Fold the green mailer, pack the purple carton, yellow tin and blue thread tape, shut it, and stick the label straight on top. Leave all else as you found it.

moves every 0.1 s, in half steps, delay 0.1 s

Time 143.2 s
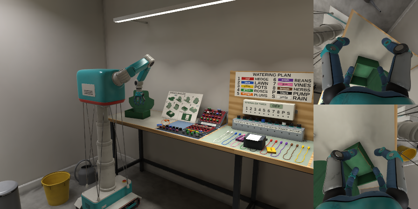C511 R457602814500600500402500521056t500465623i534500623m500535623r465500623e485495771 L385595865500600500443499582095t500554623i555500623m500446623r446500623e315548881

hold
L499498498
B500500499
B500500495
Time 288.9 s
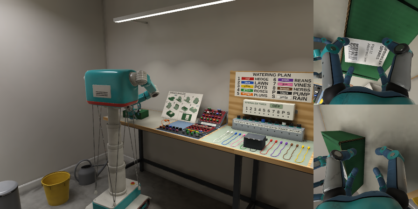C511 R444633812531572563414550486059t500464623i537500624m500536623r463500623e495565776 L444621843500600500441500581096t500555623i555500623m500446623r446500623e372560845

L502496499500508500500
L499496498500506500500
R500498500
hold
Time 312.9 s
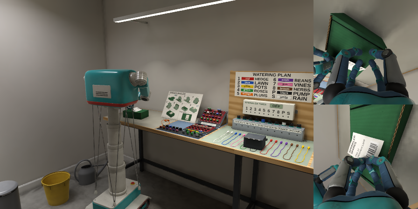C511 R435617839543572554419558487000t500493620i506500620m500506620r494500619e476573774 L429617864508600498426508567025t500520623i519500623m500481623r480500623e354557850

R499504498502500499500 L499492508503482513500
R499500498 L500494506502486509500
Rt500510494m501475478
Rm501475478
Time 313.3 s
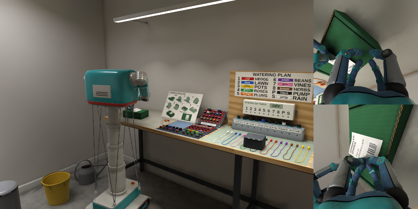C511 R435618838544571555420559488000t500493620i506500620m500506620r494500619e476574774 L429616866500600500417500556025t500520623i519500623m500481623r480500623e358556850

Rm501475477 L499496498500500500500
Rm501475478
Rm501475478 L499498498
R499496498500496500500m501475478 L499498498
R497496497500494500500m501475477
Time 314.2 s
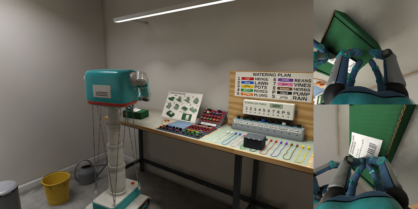C511 R435618838541571557421558484000t500493620i506500620m500506620r494500619e477574774 L429616866500600500417500556025t500520623i519500623m500481623r480500623e358556850

R499502498m502474477
R499502498m502474477
Rm502474477
Rm502474477
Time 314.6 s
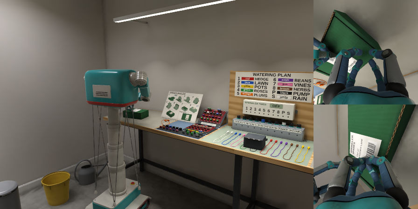C511 R434619838541571557421558484000t500493620i506500620m500506620r494500619e477574773 L429616866500600500417500556025t500520623i519500623m500481623r480500623e358556850

Rm502474477
Rm502474477
Rm502474477
Rt501510494m502474477
Rm502474477 L502498496
Rt501510494m502474477 L519500486
Rt501510494m502474477 L540502473
Rt501510494m502474476 L552506463
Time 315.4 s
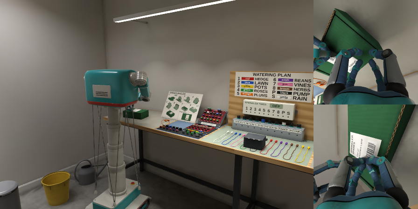C511 R434619838541571557421558484000t500493620i506500620m500506620r494500619e477574773 L431616864500600500417500556025t500520623i519500623m500481623r480500623e360556850

Rt501510494m502474476 L554508459
Rt501510494m502474476 L548510461
Rt501510494m502474476 L542512466
Rt501510494m502474476 L529514478
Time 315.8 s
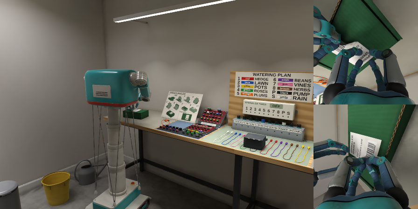C511 R434619838541571557420558484000t500493620i506500620m500506620r494500619e477574773 L442618856500600500417500556025t500520623i519500623m500481623r480500623e371558847

Rt501510494m502474476 L517512486
Rt501510494m502474476 L508512493
Rt501510494m502474476 L502514496
Rt501510494m502474476 L499512498
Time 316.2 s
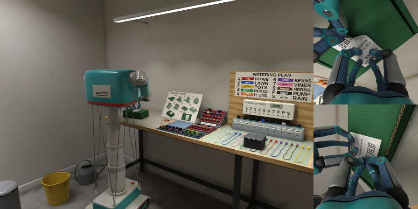C511 R434619838541571557421558484000t500493620i506500620m500506620r494500619e477574773 L447622853500600501417500556025t500520623i519500623m500481623r480500623e376559844

Rt501510494m502474476 L499510498
Rt501510494m502474476 L499510498
Rt501510494m502474476 L499514498
Rt501510494m502474476 Lt500501500
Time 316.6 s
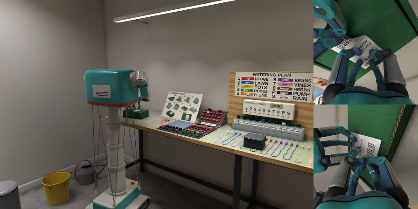C511 R434620838541571557421558484000t500493620i506500620m500506620r494500619e477574773 L447624853500600501417500556025t500519623i519500623m500481623r481500623e376560844

Rt501510494m502474476 Lr498500501
Rt501510494m502474476 Lt500501501
Rt501510494m502474476
Rt501510494m502474476 Li500500501m500499501
Rt501510494m502474476 Lr497500502
Rt501507496i484500489m502479483r516500489 Lt500502502
Rt500503499i494500497m501492495r506500497
Rt500499500i501500500m500501500r499500500
Rt500498500i502500500m500502500r498500500 L499514498497500500500i501500500m500498501r496500502
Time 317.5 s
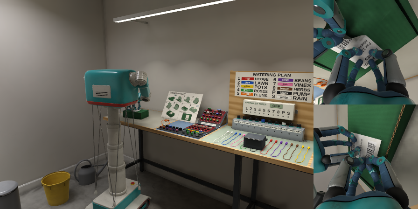C511 R434620838541571557421558484001t500493621i507500620m500507620r494500619e477574773 L447624853500600501417499556024t500519623i519500623m500481623r482500623e376560844

Rt500497500i503500500m500503500r497500500 Lt500503501
Rt500496500i504500500m500504500r496500500
Rt500493501i507500502m500508501r493500502 Lr495500502
Rt500493502i508500502m500511502r492500503
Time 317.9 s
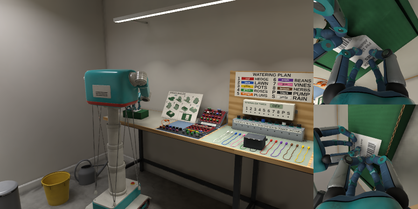C511 R434619838541571557421559484007t500489621i510500620m500510621r490500620e477574773 L447624853500600501417500556025t500519623i520500623m500481623r482500623e376560844

Rt500494502i507500502m500512503r493500503 Lt500503502
Rm500512503r495500502 Lr494500502
Ri503500501m500511503
Rt500499500m500510503 Lt500504502
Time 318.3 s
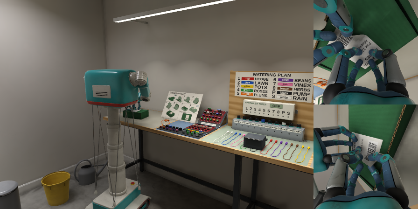C511 R434619838541571558421559484022t500482623i518500622m500517622r482500623e477574774 L447624853500600501417500556025t500519623i520500623m500481623r482500623e376560844

R500502497t500499500m500509503r499500500 Lm500497501
Rm500508502r499500500 Lr494500503
Rm500507502
Lr493500503
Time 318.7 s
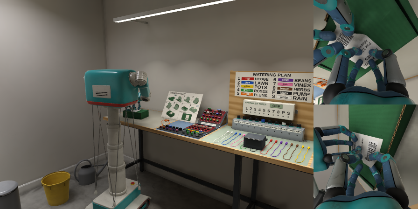C511 R434619838540571558420559484028t500481623i519500623m500522623r481500623e477574774 L447624853500600501417500556025t500519623i520500623m500481623r481500623e376560844

R500498497
R500492497m500503501
R497490497 Lt500505502
R496492495m500499500 Lr492500503
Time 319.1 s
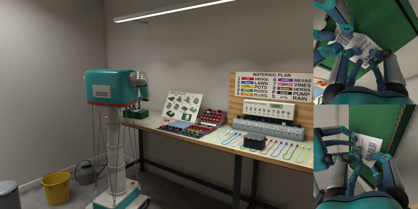C511 R434618838541571557421559484031t500480623i519500623m500525625r481500623e477574774 L447624853500600501417500556025t500519623i520500623m500480623r481500623e376560844

R496494495m500495499
R499498496m500494498
R498498494
R498498494
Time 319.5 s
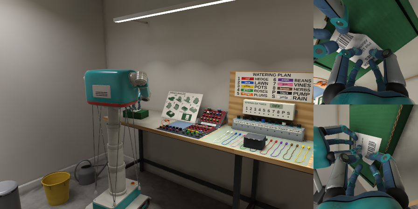C511 R433617837540571557421558484028t500480623i519500623m500522624r481500623e477574774 L447624853500600501417500556026t500519623i520500623m500480623r481500623e376560844

Rm500499500 Lr491500503
hold
Lt500505502
hold
Lr491500503
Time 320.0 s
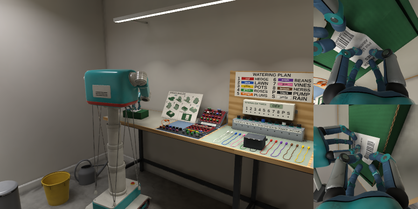C511 R433617836541571557421558484026t500480623i519500623m500520623r481500623e477574774 L447624853501600501417500556026t500519623i520500623m500480623r481500623e376560844

hold
Lt500505502
Lr490500503
R501500502 Lm500498500
hold
R501500502 Lt500505502
Lm500501500
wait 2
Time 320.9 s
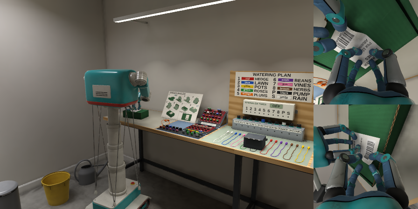C511 R433618836541571557421558484026t500480623i519500623m500520623r481500623e477574773 L447624853500600501417500556027t500520623i520500623m500479623r480500623e376560844

R495496494
R490492485
R488486474
R491480465
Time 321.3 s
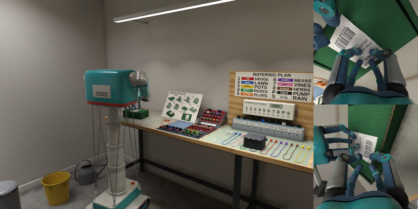C511 R431616834541571557420558484026t500480623i519500623m500520623r481500623e477575773 L447624853500600501417500556026t500520623i520500623m500480623r480500623e376560844

R506474458
R525470449
R547470444
R563474441
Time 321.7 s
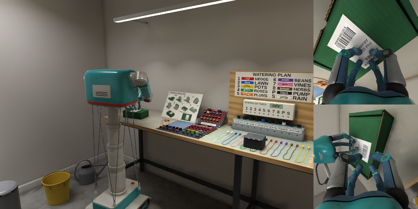C511 R434611824540571558420558484026t500480623i519500623m500520623r481500623e481576772 L447624853501600501417500556026t500520623i520500623m500480623r480500623e376560844

R572478443499500498500e580486486 Lr490500504
R573484447e584454502
R557490462e562454505
R536494477e537474500
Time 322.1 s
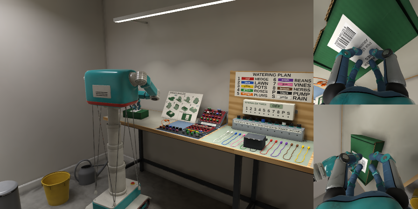C511 R450607812540571558421559484026t500480623i519500623m500520623r481500623e499572769 L447624853501600501417500556026t500520623i520500623m500480623r480500623e376560844

R515496490
hold
hold
hold
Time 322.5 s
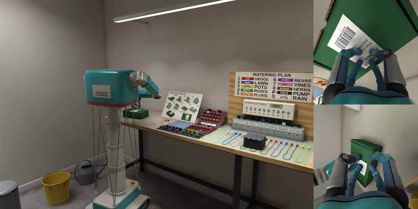C511 R453606809541571558421559484026t500480623i519500623m500520623r481500623e504569769 L447624853501600501417500556026t500520623i520500623m500480623r480500623e376560844

R501500502
L496510498
L496500498t500505503
L495490497
L492484494t500503501
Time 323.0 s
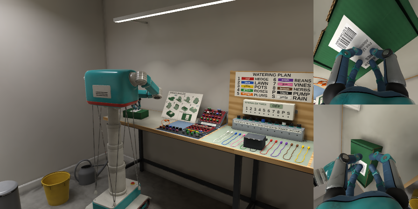C511 R453607810541571558421559484026t500480623i519500623m500520623r481500623e504569769 L447623853500600501417500556030t500523625i520500623m500480623r477500625e376560844

L488484484t500497499r497500501
L484488472t500496498r506500498
L482498473t500496498r508500497
L487508482r507500497
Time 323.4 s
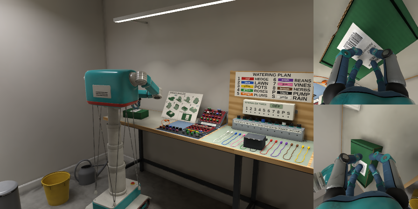C511 R453606810541571558421559484026t500480623i519500623m500520623r481500623e504569769 L444621849500600500417500556028t500521624i520500623m500480623r475500626e373560845

L494514490r504500498
L498518494
L499516496
L500512497
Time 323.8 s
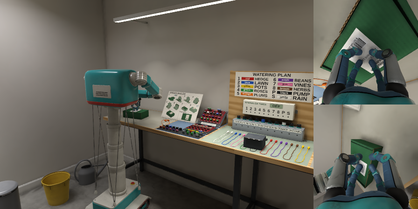C511 R453606810541571558421559484026t500480623i519500623m500520623r481500623e504569769 L443624847500600501417500556026t500520623i520500623m500480623r480500623e371562845

L500514497
hold
L500508497
L499498496r500500501
L498488494
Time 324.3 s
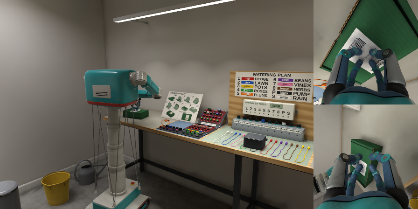C511 R453606810541571558421559484026t500480623i519500623m500520623r481500623e504569769 L443624847500600501417500556026t500520623i520500623m500480623r480500623e372562845

L494480490
L489480481
L484488472
L482500473
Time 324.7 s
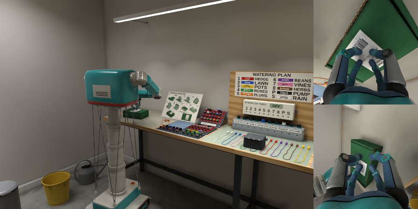C511 R453606810541571558421559484026t500480623i519500623m500520623r481500623e504569769 L442621845500600500417500556026t500520623i520500623m500480623r480500624e370561845

L489510481
L494516490
L498518494
L499516498
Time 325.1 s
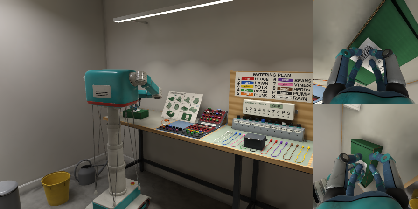C511 R453606810541571558421559484026t500480623i519500623m500520623r481500623e504569769 L440623841500600500417500556026t500520623i520500623m500480623r480500624e368563845

L500514497
hold
hold
hold
Lt500501501r499500501
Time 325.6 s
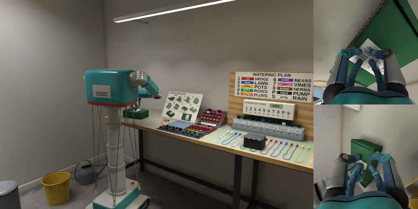C511 R453606810541571558421559484026t500480623i519500623m500520623r481500623e504569769 L440624841501600501417500556026t500519623i520500623m500480623r481500623e368564845

Li499500500
hold
Lr498500501
hold
Lm500501500
R502496499t500491500i509500500m500508500r491500500 L499502498t500511501i510500500m500491500r488500501
R506494498t500483500i518500500m500517500r483500500e507492502 L499482498t500522501i520500500m500480500r477500501
R513490494e514482504 L487458506499500498500t500525500i517500500r475500500
R518486487i510500500e521476503 L469442519503500495500t500511499i510500500m500490500r488500499
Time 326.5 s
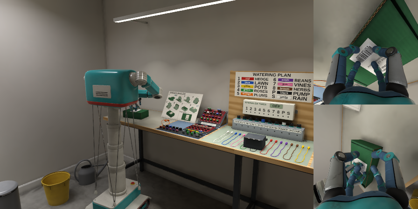C511 R454606809541571558421559484048t500469623i530500623m500530623r470500623e504568769 L439622841500600500417500556052t500534624i531500623m500469623r467500624e368563845

R524484482e525472502 L446448536508498488500t500500499i503500500r499500500
R527480482500502500500e528470499 L430458550511498480500t500495500r504500500
R527480482e527474498 L418466558513498475500m500501500
R524482482e526476496 L415470560515496474500
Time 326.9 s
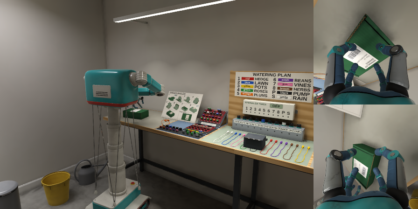C511 R459602806541571558420559484060t500464623i536500623m500537623r464500623e510562770 L427611850512599507417506555062t500538623i537500623m500463623r462500623e352558850

R521486485e522482495 L415470560518496474500
R515490490 L416468562518496474500
R508494493 L433476547513498481500
L470488520
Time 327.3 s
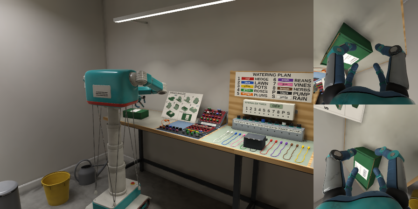C511 R463600804541571558421559484060t500464623i536500623m500537623r464500623e514558769 L409605864530593520417515554060t500537623i537500623m500463623r463500623e324553848

hold
L504498499500500500500
hold
L497498497
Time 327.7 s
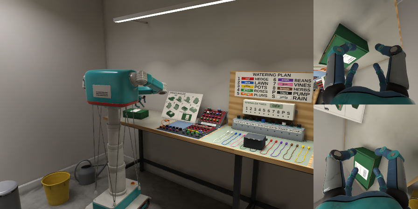C511 R464600804541571558421559484060t500464623i536500623m500537623r464500623e515558768 L407605866532593521418516555060t500537623i537500623m500463623r463500623e319552846

hold
R497496497e500492506 L499500498
R497496497e498490507 L499500498
hold
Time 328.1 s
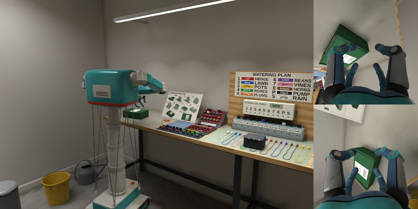C511 R463600803541571558421559484060t500464623i536500623m500537623r464500623e514557769 L407605865532593521418516555060t500537623i537500623m500463623r463500623e318552846

hold
hold
hold
hold
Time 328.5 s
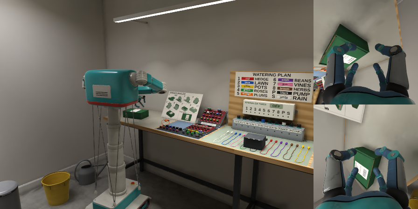C511 R463600803541571558421559484060t500464623i536500623m500537623r464500623e514557769 L407605865532593521418516555060t500537623i537500623m500463623r463500623e318552846

hold
hold
hold
hold
